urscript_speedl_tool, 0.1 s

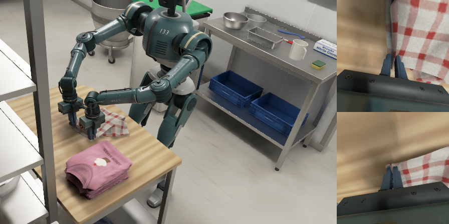R -314 1076 1321, 12 98 -14, 72 1 69, 4. L -209 1077 1240, -1 100 0, 72 0 69, 11. Base. Camera 1892, 8 58 81, 99 -14 0

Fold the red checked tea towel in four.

speedl(in_tool([0.000, 0.000, 0.000, 0.00, 0.00, 0.00]), a=5) # right
rq_move(243) # right
speedl(in_tool([0.000, 0.000, 0.000, 0.00, 0.00, 0.00]), a=5) # left
rq_move(237) # left
set_base([0.000, 0.000, 0.00])
